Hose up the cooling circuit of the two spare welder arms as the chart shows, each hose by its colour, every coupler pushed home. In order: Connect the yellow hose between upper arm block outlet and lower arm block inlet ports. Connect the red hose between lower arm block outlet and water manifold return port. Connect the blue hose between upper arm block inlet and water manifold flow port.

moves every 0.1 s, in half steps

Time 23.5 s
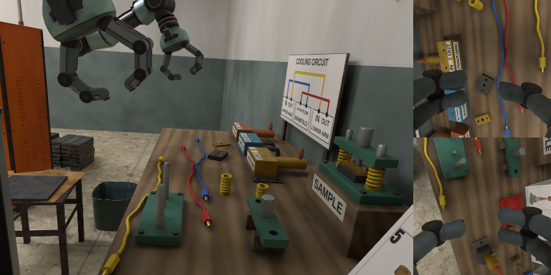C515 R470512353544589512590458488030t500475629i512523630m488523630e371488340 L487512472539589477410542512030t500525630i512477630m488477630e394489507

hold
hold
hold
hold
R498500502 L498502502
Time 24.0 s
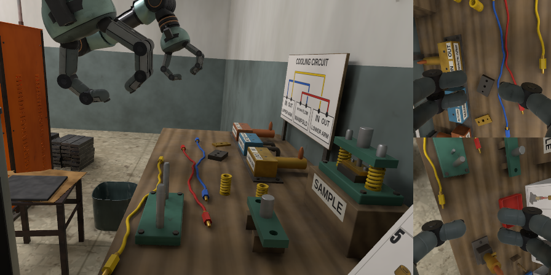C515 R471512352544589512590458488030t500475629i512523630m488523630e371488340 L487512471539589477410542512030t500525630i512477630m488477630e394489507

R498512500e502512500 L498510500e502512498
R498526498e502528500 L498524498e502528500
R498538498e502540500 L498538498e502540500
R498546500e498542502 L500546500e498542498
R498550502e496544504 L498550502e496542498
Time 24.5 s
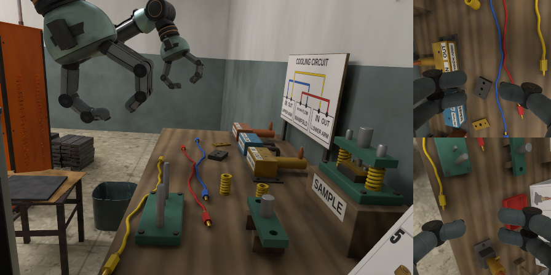C515 R471520351543589512590458488030t500475629i512523630m488523630e371495340 L487520471539589477410542512030t500525630i512477630m488477630e394496506

R498548502e498544504 L496548502e496542498
R498544500e500544502 L496544500e498544498
R498542500e500544500 L498542500e502544498
R498538500e500542500 L500538500e502542500
R498538500e500542500 L500538500e502542500
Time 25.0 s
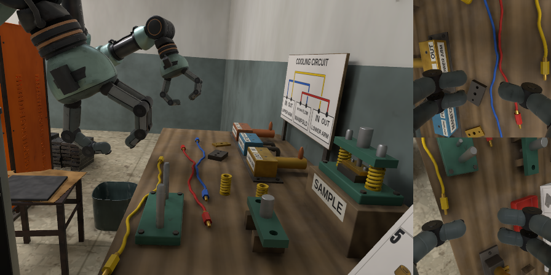C515 R471532352543589512590458488030t500475629i512523630m488523630e371507341 L487532471539589477410542512030t500525630i512477630m488477630e393507506

R498538500e500542498 L498538500e500542500
R498540500e500542500 L496540500e500542500
R498540500e500542500 L496540500e500542500
R498540500e502542500 L498540500e502542500
R498538500e502542500 L498538500e502542502
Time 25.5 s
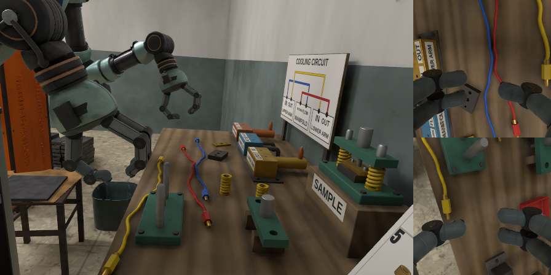C515 R471542352544589512590458488030t500475629i512523630m488523630e371518340 L487542471539589477410542512030t500525630i512477630m488477630e393519506

R498532500e504542496 L498532500e504542504
R498520500e504534494 L498520500e506534504
Re504518496 Le506518502
hold
L498500502
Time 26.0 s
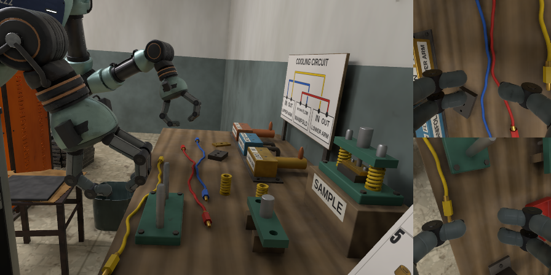C515 R471548351544589512590458488030t500475629i512523630m488523630e372524339 L487548471539589477410542512030t500525630i512477630m488477630e394525506

hold
hold
R496508502498500506500 L488508500502498506500
R494518504496500514500 L476516500506494514500
R492526504494502522500 L464526502510490520500
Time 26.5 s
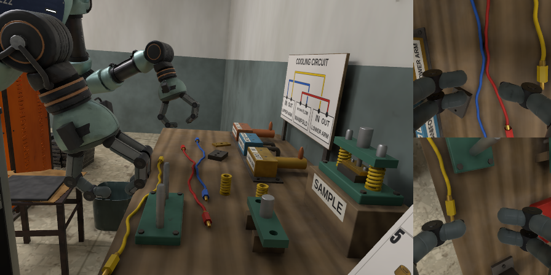C515 R470550352539591511592462488030t500475629i512523630m488523630e374526343 L485550471535591479408538511030t500525630i512477630m488477630e394526504

R490534504492502528500 L456534502512488526500
R490540506492502532500 L452542504514488530500
R490544508492502532500 L452546502514488530500
R490554508492502532500 L456556502514488530500
R490560506492500530500 L464562502514488528500
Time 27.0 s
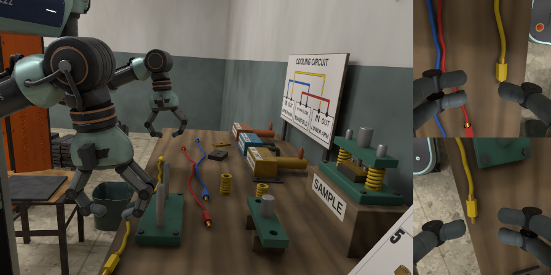C515 R468561353513599504598487488030t500475629i512523630m488523630e385529358 L473562472512599493401513504030t500525630i512477630m488477630e391529488

R492556504492500524500 L474558502512490522500
R496542502494500516500 L482544500508494516500
R498524500 L490524500504496508500
L496508500
R496498500500500500500
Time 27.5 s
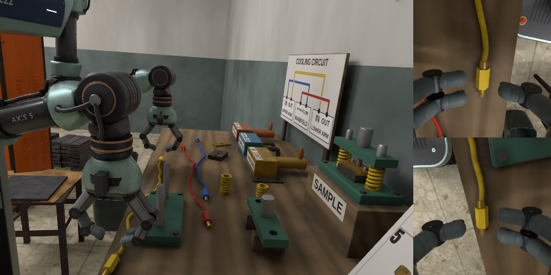C515 R467571353500600500599500489030t500475629i512523630m488523630e389529363 L469572472500600500400500499030t500525630i512477630m488477630e391529482

hold
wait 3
R500500500
L500498502
R500498500
L500500500
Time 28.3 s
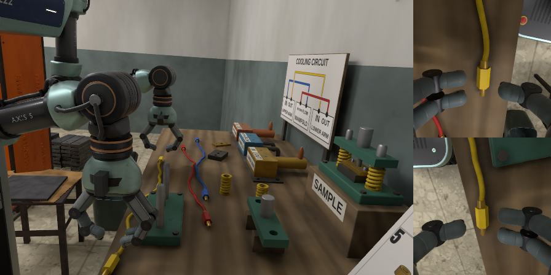C515 R466571353500600500599500489030t500475629i512523630m488523630e389529363 L469572472500600500400500499030t500525630i512477630m488477630e392529482

hold
hold
R500516500 L498512500
R504532500 L498528498
R504536500 L496534498
